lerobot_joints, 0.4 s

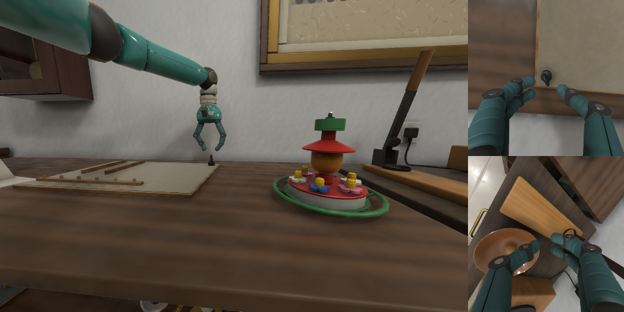R joints 131 66 -100 63 -56 68 134, 694 -243 160, 25 31 -92, 37 85 39, 15, tips 0 -17 145, 12 16 147, -12 16 147. L joints 117 76 -90 63 -74 85 127, 619 420 81, 1 -3 -100, -44 90 -3, 34, tips 0 26 145, 12 -25 147, -12 -24 147. Torso joints 366. Base. Head 31 10. Camera 172 48 145, 84 51 -17, 52 -85 0
{"right_j1.pos": 130.9, "right_j2.pos": 66.0, "right_j3.pos": -100.4, "right_j4.pos": 63.1, "right_j5.pos": -56.0, "right_j6.pos": 67.9, "right_j7.pos": 134.3, "right_grip.pos": 12, "right_thumb_x.pos": 0.0, "right_thumb_y.pos": -16.9, "right_thumb_z.pos": 145.5, "right_index_x.pos": 11.5, "right_index_y.pos": 15.6, "right_index_z.pos": 147.1, "right_middle_x.pos": -11.5, "right_middle_y.pos": 15.7, "right_middle_z.pos": 146.9, "left_j1.pos": 116.6, "left_j2.pos": 75.8, "left_j3.pos": -90.3, "left_j4.pos": 62.5, "left_j5.pos": -73.6, "left_j6.pos": 85.2, "left_j7.pos": 127.2, "left_grip.pos": 27, "left_thumb_x.pos": 0.0, "left_thumb_y.pos": 26.0, "left_thumb_z.pos": 145.3, "left_index_x.pos": 11.5, "left_index_y.pos": -24.8, "left_index_z.pos": 146.7, "left_middle_x.pos": -11.5, "left_middle_y.pos": -24.4, "left_middle_z.pos": 146.8, "t1.pos": 366.4, "forward.pos": 0.0, "left.pos": 0.0, "turn_left.pos": 0.0, "pan.pos": 31.3, "tilt.pos": 9.9}

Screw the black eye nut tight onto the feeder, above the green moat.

{"right_j1.pos": 130.9, "right_j2.pos": 66.0, "right_j3.pos": -100.4, "right_j4.pos": 63.2, "right_j5.pos": -56.0, "right_j6.pos": 67.9, "right_j7.pos": 134.3, "right_grip.pos": 12, "right_thumb_x.pos": 0.0, "right_thumb_y.pos": -16.7, "right_thumb_z.pos": 145.5, "right_index_x.pos": 11.5, "right_index_y.pos": 15.7, "right_index_z.pos": 147.1, "right_middle_x.pos": -11.5, "right_middle_y.pos": 15.8, "right_middle_z.pos": 146.9, "left_j1.pos": 112.3, "left_j2.pos": 75.2, "left_j3.pos": -90.5, "left_j4.pos": 63.4, "left_j5.pos": -73.9, "left_j6.pos": 80.5, "left_j7.pos": 127.4, "left_grip.pos": 27, "left_thumb_x.pos": 0.0, "left_thumb_y.pos": 26.3, "left_thumb_z.pos": 145.3, "left_index_x.pos": 11.5, "left_index_y.pos": -24.6, "left_index_z.pos": 146.8, "left_middle_x.pos": -11.5, "left_middle_y.pos": -24.7, "left_middle_z.pos": 146.9, "t1.pos": 366.3, "forward.pos": 0.2, "left.pos": 0.0, "turn_left.pos": 0.0, "pan.pos": 31.2, "tilt.pos": 9.9}
